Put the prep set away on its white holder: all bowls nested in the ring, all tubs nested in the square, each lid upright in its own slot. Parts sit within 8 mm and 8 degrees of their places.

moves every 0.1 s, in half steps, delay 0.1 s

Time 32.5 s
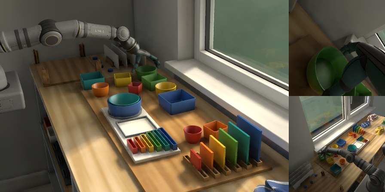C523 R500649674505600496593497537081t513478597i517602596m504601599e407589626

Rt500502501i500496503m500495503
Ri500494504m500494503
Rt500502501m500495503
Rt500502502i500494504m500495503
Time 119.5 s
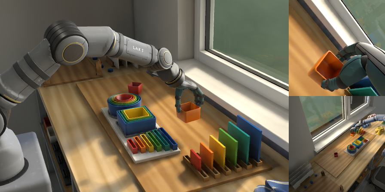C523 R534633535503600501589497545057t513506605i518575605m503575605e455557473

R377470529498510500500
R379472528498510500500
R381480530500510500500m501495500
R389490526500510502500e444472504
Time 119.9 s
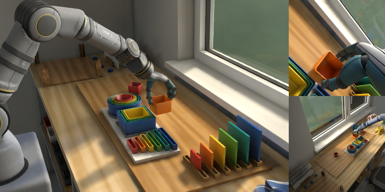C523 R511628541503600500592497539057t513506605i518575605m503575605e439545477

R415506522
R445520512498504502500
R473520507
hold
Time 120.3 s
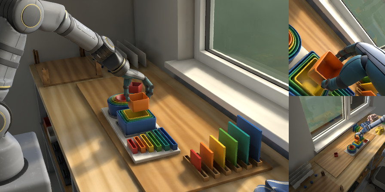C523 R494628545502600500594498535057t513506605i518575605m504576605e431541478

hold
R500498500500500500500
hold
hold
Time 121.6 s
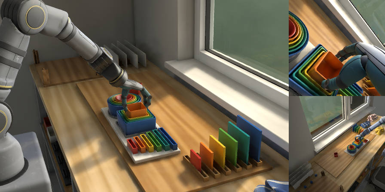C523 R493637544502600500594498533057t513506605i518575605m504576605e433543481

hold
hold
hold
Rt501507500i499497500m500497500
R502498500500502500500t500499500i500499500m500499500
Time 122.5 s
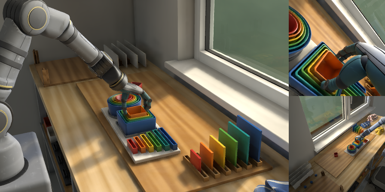C523 R493639544502600500594498533061t513504605i518577605m504577605e433544482

R502462498t500495500i500504500m500504500
R502460498t500495500
R500470500
Rt500498500
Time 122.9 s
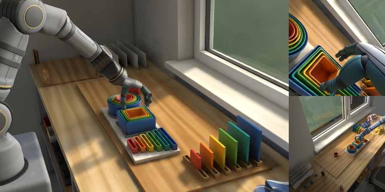C523 R493634544502600500594498533069t513500605i518581605m504581605e432542480

hold
hold
hold
B500507500
B500521500
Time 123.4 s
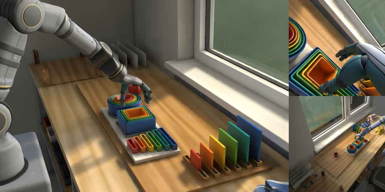C523 R493632544502600500594498533072t513498605i518582605m504581605e431541479

B500536501
B500547501
B500555501
B500560501
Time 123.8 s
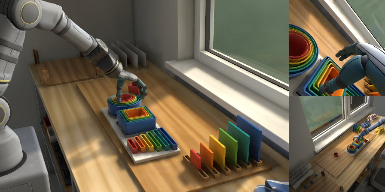C523 R487632557502600500594498534072t513498605i518582605m504581605e426541492

B500561501
B500557501
B500549500
B500538500
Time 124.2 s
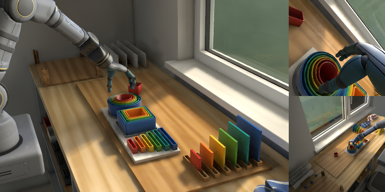C523 R477632581502600500594498534072t513498605i518582605m504581605e416541515

B500524500
hold
hold
hold
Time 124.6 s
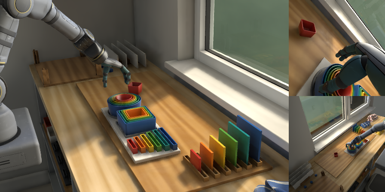C523 R473632591502600500594498534072t513498605i518582605m504581605e412541525

hold
R501500504500498500500m500499500
R509504517500488500500t500501500
R517510536500476500500t500505500i500496500m500498500
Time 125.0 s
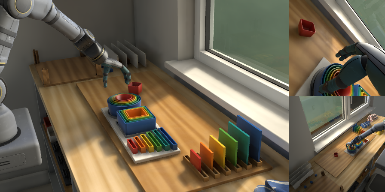C523 R473632591502600500594498534072t513498605i518582605m504581605e412541525

R522516555500466500500t500501500i500498500m500498500
R524518563500460500500t500502500i500498500
R526518566502458500500t500508501i500494501m500495500
R526518566502456500500t500501500i500499500m500499500
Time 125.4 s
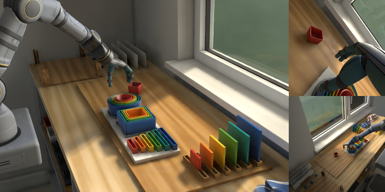C523 R477634599502600500586499551067t513500605i518579605m504579605e419546528

R526516566502456500500t500507500i500495500m500497500
R526516566502456500500t499498499i500501499m500499500
R526516566502456502500t500505500i500497500m500497500
R526518566502458502500t499496499i500502500m500501500
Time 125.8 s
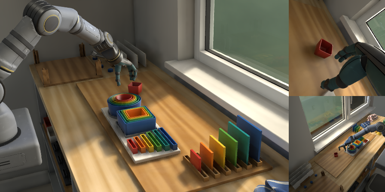C523 R482638612501600500568499573058t513505605i518575606m504576605e431556529

R526516566502458500500i500502500
R526516566502458500500
R523516561502466500500
R521516549502476500500t500499500
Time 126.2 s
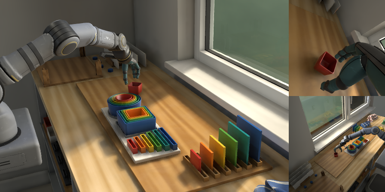C523 R486641625501600501546499589062t512502604i518577605m504577605e441574533

R512510530
R506504513
hold
R502498500500500500500
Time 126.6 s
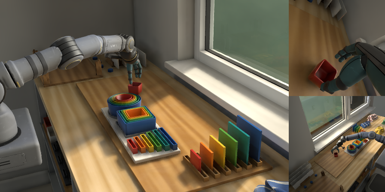C523 R489644632500600501536499593063t512501604i518577605m504577605e441585540

R500498498
hold
hold
R501510496
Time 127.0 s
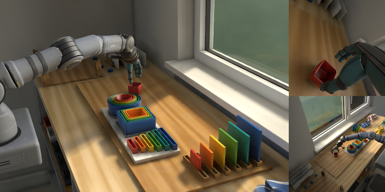C523 R489643632500600501536499593063t512501604i518577605m504577605e441586540

R503522495502498500500
R503530495
R501530496
R500518498
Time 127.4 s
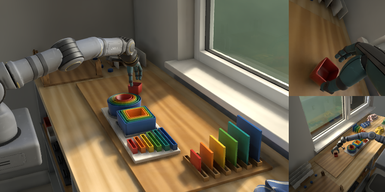C523 R489647631500600502535498594064t512501604i518577605m504577605e442587539

R500508498
hold
hold
hold
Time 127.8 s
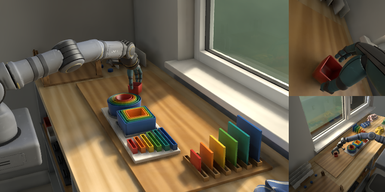C523 R489649631500600502535498594064t512501604i518577605m504577605e442588539

Rt500506500i500495500m500495500
hold
Rt500506500i500495500m500495500
Rt500505500i500495500m500495500
Rt500505500i500495500m500495500
Rt500505500i500495500m500495500
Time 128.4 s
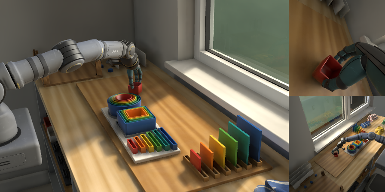C523 R489649631500600502535498594050t512508604i518571605m504571605e442588539

Rt500501500i500495500m500495500
Rt500503500i500499500m500499500
Rt501509500i500496500m500499500
Rt501514499i500494499m500498499
R500490498t501514499m500497499
R502474498t501513498i500492499m500495499
R501450494500506498500i500491499
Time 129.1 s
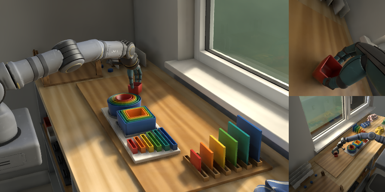C523 R489649631500600502535498594046t513511605i518568605m504569605e442588539

R501424484500514498500
R501410461500524500500
R504412430500530500500e494398436
R505432404500532500500
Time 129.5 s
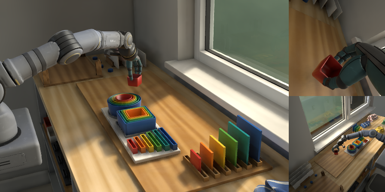C523 R490637629502600502542498591045t513511604i518568605m504569605e441578536

R505456385500532500500
R506478375498534500500
R505490371498534500500
R507496371498534502500
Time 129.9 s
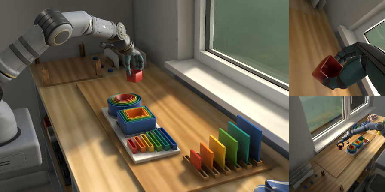C523 R490628609503600502560497580045t513511604i518568605m504569605e437558521

R507496371500534502500
R507496371500534500500
R505496371498534500500
R505498373498534500500
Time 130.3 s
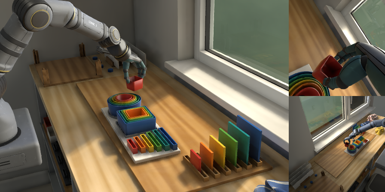C523 R491627585503600502576497565045t513511604i518568605m504569605e426546512

R507498373498534500500
R508500375498532500500
R507502381498530500500t500513499
R506508399500526500500
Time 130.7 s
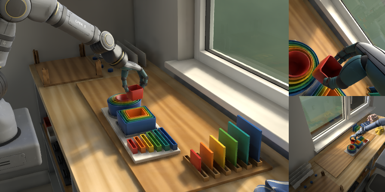C523 R492627561503600500588497547045t513511604i518568605m504569605e415539507

R504514422500518500500
R503514451498510502500
R502508475
hold
